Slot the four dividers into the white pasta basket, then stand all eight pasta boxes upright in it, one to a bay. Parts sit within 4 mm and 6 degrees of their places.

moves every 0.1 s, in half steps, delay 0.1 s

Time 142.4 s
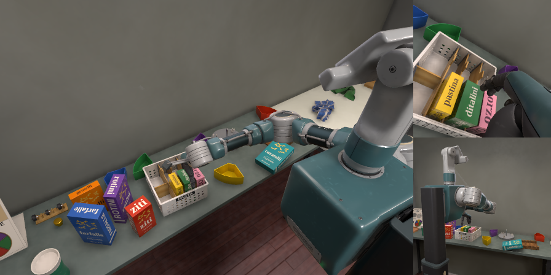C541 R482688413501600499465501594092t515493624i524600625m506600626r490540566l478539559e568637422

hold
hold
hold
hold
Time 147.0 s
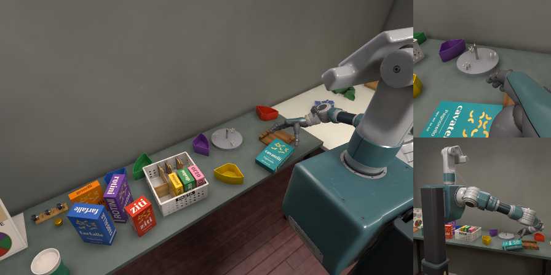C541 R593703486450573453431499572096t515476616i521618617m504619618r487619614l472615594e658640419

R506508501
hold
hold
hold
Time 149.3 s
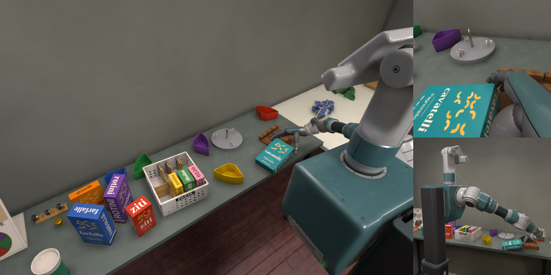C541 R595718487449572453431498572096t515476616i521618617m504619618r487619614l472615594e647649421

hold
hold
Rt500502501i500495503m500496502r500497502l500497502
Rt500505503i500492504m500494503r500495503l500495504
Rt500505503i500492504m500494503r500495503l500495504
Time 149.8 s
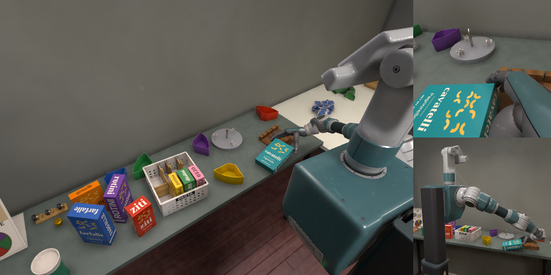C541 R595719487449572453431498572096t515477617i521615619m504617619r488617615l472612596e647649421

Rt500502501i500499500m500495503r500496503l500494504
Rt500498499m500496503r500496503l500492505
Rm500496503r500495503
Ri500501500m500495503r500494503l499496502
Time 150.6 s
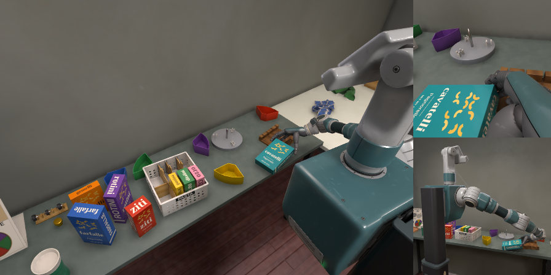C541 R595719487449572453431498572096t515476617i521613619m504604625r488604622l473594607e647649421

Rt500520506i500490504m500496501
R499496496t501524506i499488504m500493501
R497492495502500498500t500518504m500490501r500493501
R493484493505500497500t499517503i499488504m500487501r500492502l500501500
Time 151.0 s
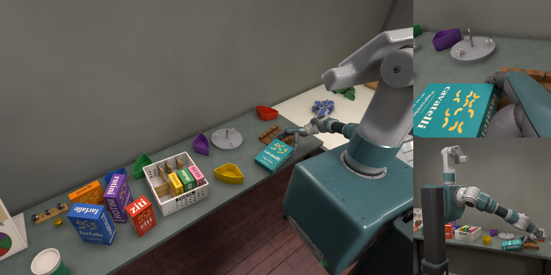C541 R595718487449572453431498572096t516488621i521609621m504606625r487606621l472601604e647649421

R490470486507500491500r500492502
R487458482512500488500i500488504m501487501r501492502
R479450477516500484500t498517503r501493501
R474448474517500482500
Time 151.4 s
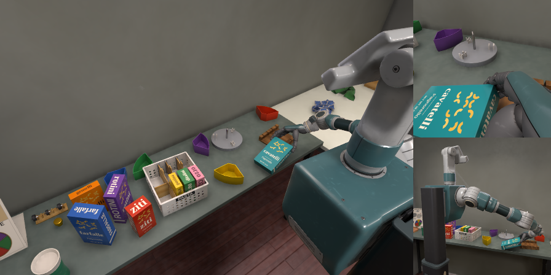C541 R593712485454579458431498572096t516487621i521608622m503605625r487604622l472602604e656645418

R470446471519500481500
R468450469519500481500
R469458467519500481500t497517503r501493502
R468466469519500479500
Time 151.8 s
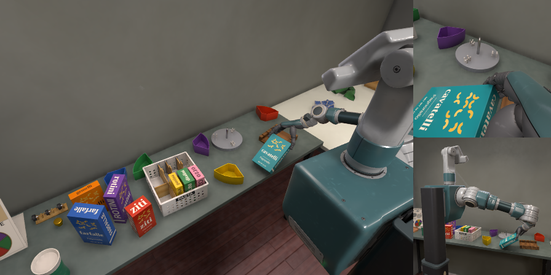C541 R587703479467590471430498572096t516487621i522608622m503604626r487604621l472602604e666634415

R470472471519500481500
R472474472519500483500
R474478470519500481500
R472480470519500481500
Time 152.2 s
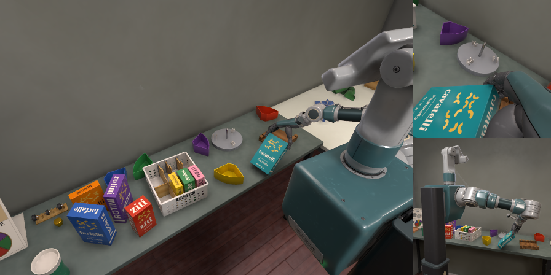C541 R582697474480597484430497571096t515487621i522608622m503604626r487604622l472602604e670627415

R470484471519500481500
R468484469519500479500t497516503i498490503r502493501
R467486465522500475500
R463486464524500475500
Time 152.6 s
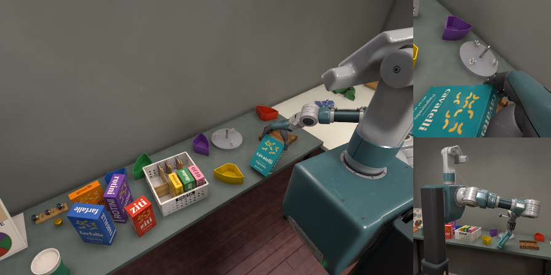C541 R576694467498600501430498571096t515486621i521608622m503604626r488604622l472602604e668626417

R459488462526500474500
R459492460526500474500
R463494462524500475500
R468494469521500479500e454518525
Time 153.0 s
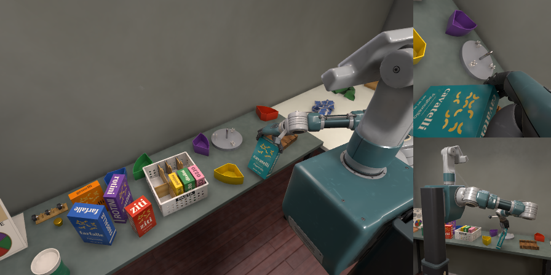C541 R569693461514597518430498571096t515486621i521608622m504604626r488604622l472602604e662630420

R477496476515500484500t496515503m502488501r501492502
R484496484510500489500
hold
hold
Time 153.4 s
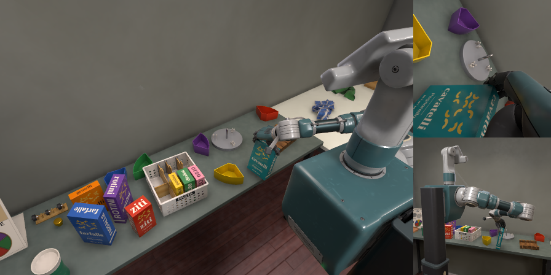C541 R565692457524593527430498571096t515486621i521608622m504604626r488604622l472602604e654634424

hold
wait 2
R498500498
hold
hold
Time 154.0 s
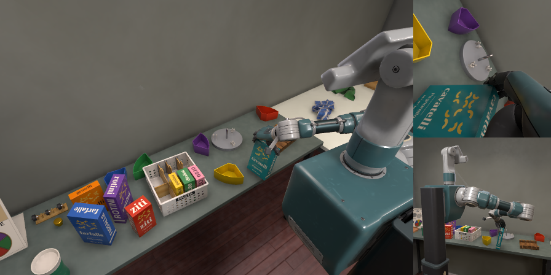C541 R565692458524593527430498571096t515486621i521608622m504604626r488604622l472602604e653634425

R499500496500500498500t496514502r501493502
hold
hold
R497498495502500498500
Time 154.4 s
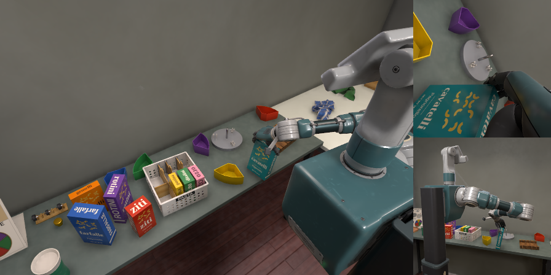C541 R565692458525593527430498571096t515487621i521608622m504604626r488604622l472602604e653634425

R493498491505500495500
R484498485507500491500
R476498482510500487500
R475494480511500483500
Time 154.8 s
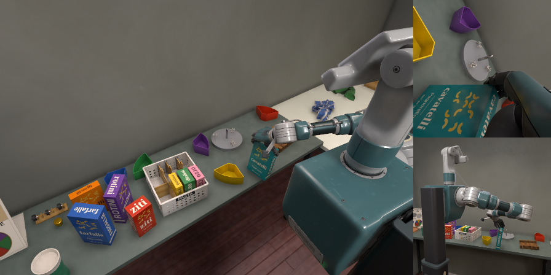C541 R563692456529591531430499571096t515486621i521608622m504604626r488604623l472602604e650635426

R475490480511500483500
R480484485510500487500
R487482490507500491500
R495484493
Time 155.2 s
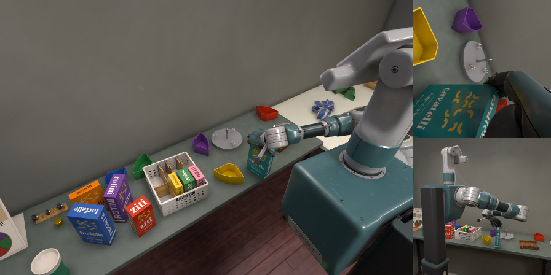C541 R559690453538585537430501571096t515486621i521608622m504604626r488604623l472602604e641638429

R497486495
hold
hold
hold
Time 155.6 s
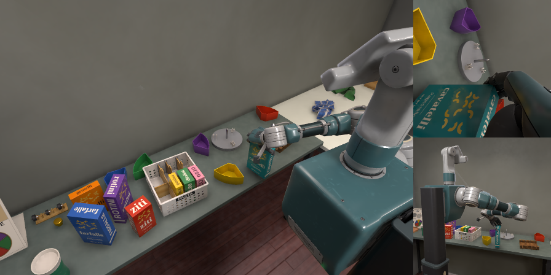C541 R559688453539584538430501571096t515486621i521608622m504604626r488604623l472602604e639638430

R503498496 B500500501
R507498497500502500500t497514503m500487501r500493501 B501499504
R513498496500504500500 B501499508
R519498497500506500500 B502498512
R525496496500506500500 B502498516
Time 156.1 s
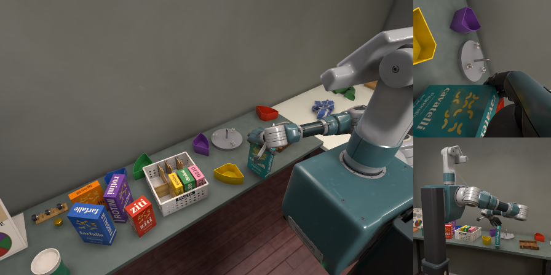C541 R559688453539584537430501571096t515485621i521608622m504604626r487603622l472602604e639638431

R529496496500506498500 B502497519
R533498497500508498500 B502497521
R533498495502508500500e525490494 B503497521
R533498495502508500500e527488494 B503497521
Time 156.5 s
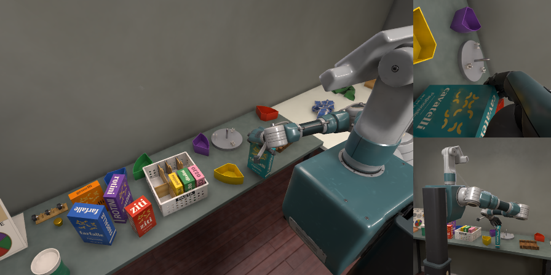C541 R559688453539584538430501571096t515485621i521608622m504604626r487603622l472602604e638637433

R531498496500508500500 B503497520
R529498496500508500500 B502497519
R525498496500508498500 B502497516
R519498495 B502498512
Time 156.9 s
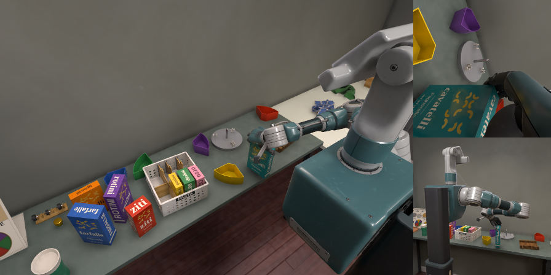C541 R559688453539584538430501571096t515485621i521608622m504604626r487603622l472602604e637635437

R513498496500504500500 B501499508
B501500504
hold
hold
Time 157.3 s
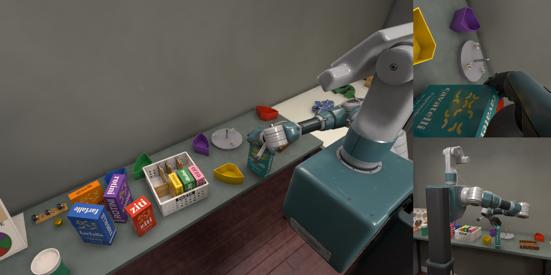C541 R559688453539584538430501571096t515485621i521608622m504604626r487603622l472602604e636635439

R500498498
hold
hold
Rt495515502i500491502m502488501r501493502
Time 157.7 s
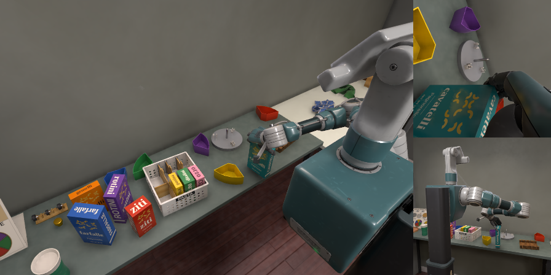C541 R559688453539584538430501571096t515485621i521608622m504604626r487603622l472602604e637635439

hold
hold
hold
R499488496
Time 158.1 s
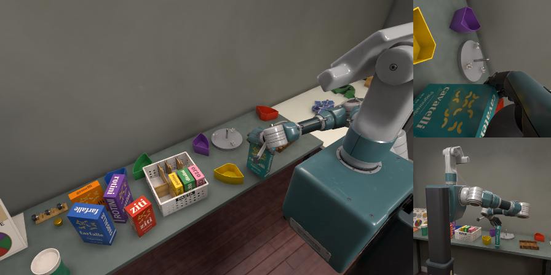C541 R559688453539584538430501571096t515487621i521607622m505604626r488604623l472602604e637635439

R499476496
R498458498
R498444498
R488432496
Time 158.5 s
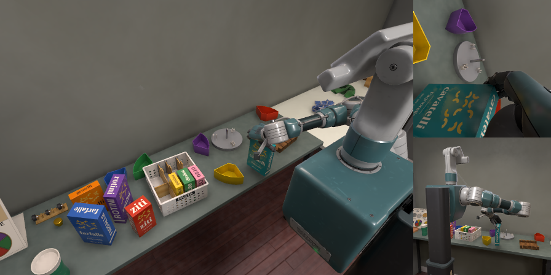C541 R559682453539584538430501571096t515487621i521607622m505604626r488604623l472602604e637633439

R474428496500502500500
R452436495500504500500
R436446495500506500500e424488523
R418460494500506500500e404494520
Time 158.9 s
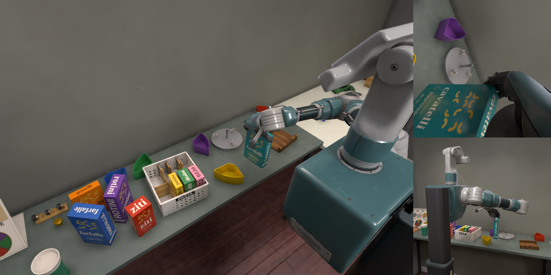C541 R550667452540584536432501573096t515487621i521607622m505604626r488604623l472602604e626629444

R406470492502508500500t497514503m500487501e391500514
R400478491500508498500e386500507
R398478493500508500500e389496500
R398478493502508500500e392488494
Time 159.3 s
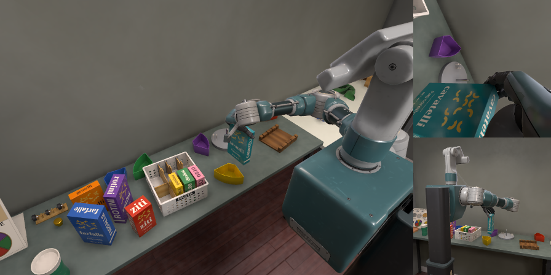C541 R532662452543584534435502576096t516487622i521608622m504605626r488604623l472602604e607629446

R398478491502508500500e396462493
R398478491502508500500e400438489
R398476493502508500500e404426482
R398478493502508502500t494514501m501485501e401446469
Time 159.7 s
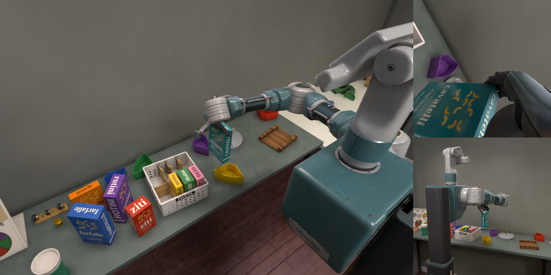C541 R510658450545583532441501580096t517487622i521608621m504605626r488605623l472602604e584622444

R398480493502508502500
R400488493500506500500
R406492494500506500500
R420496494502506500500
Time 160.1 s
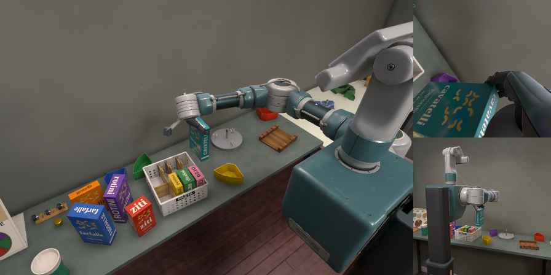C541 R489655449547583529445502584096t517489622i521609621m505606626r488605623l472602604e563614435

R434498492502504502500
R456502494502502502500t493513502i501490504
R474502496
R490502499
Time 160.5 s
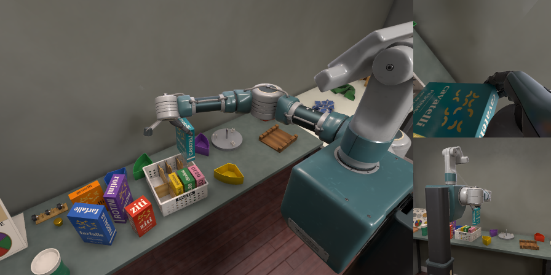C541 R476655448548583528448501586096t515487622i522609622m505605626r488604623l472602604e550614425

R498500500500500500500
hold
Rt497515502i499490503m500487501r500493501
hold
hold
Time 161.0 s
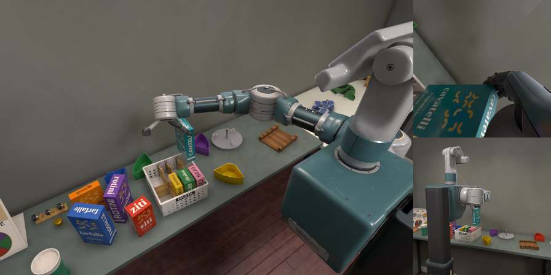C541 R475655449548583528448501586096t514487621i522608622m505604626r488604623l472602604e548614423

R503498496
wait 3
Rt498514503i499490503
R500502498
R500508498
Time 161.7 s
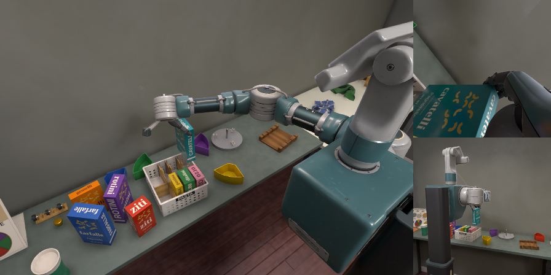C541 R475655449548583528448501586096t514486621i522608622m504604626r488604623l472602604e548614424

R498512498
R498520498
R498528498502502500500
R500532498
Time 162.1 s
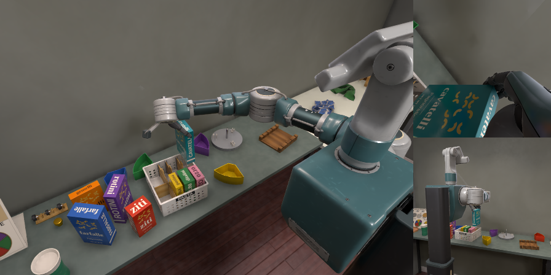C541 R475658449548583528448501586096t515485621i522608622m504604626r488603623l472602604e548616423

R500530498
R502524498e500506498
R503518496
R501514496
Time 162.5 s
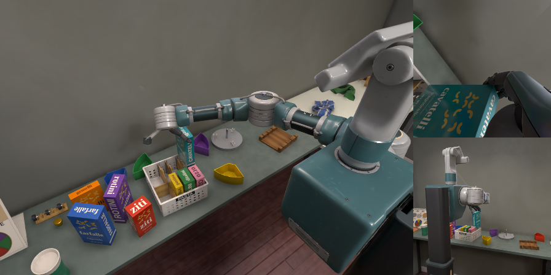C541 R475665449548583528449500586096t515485621i522608622m504604626r488603623l472602604e548619422

R501516496
R500512498
R502506498
R500502498
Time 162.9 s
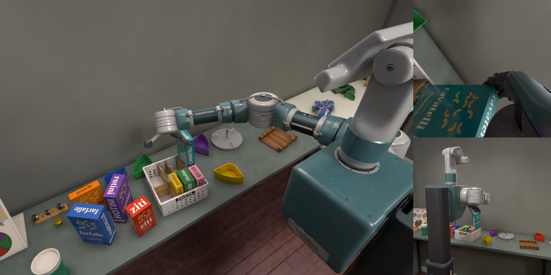C541 R475669449548583528449500586096t515485621i522608622m504604626r488603623l472602604e548620422

hold
hold
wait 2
R501498496500498500500
R501502496
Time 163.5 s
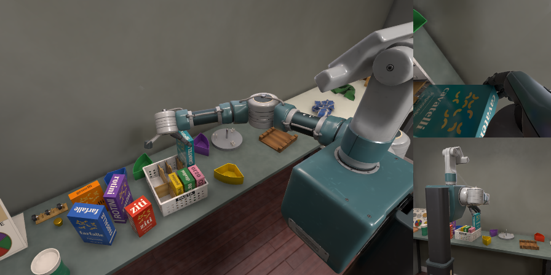C541 R475669449548583528449500586096t515485621i522608622m504604626r488603623l472602604e547621422

R500508498498498502500
R502512498t499515503i498491503
R502512498
R500510498
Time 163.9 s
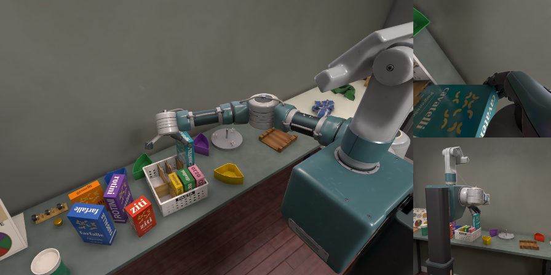C541 R474671449547584528448501585096t515486621i521608622m504604626r488603623l472602604e548622422

R500508498
hold
hold
hold
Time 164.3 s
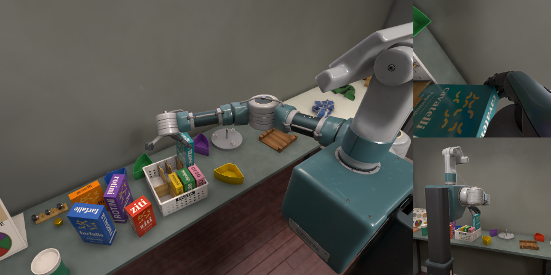C541 R474672449547584527448501585096t514486621i520609622m504604626r487603623l472602604e548622422

R501498496
R503492496
R503488496
R502486498
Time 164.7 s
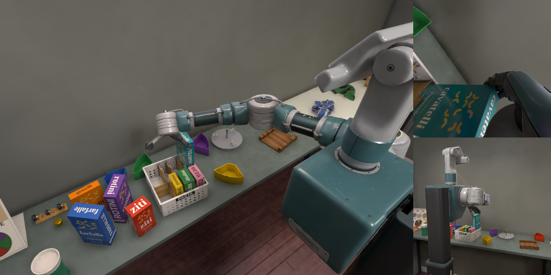C541 R474672449547584527448502585096t516486621i521609622m504604626r487603623l472602604e548622422

R503486496t496515503i500489503r501494501
R501490496
R500494498
hold
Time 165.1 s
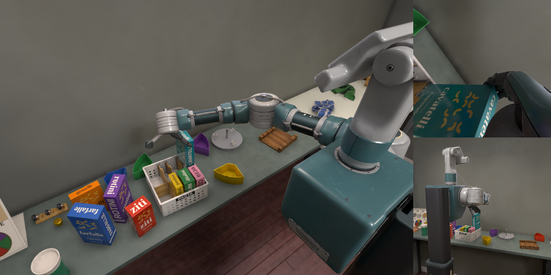C541 R475669449547584528448501585096t516485621i521607622m504604627r488603623l472602604e548621423

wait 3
R501500496
R501504496t495515503
R500506498498498498500
R502510498
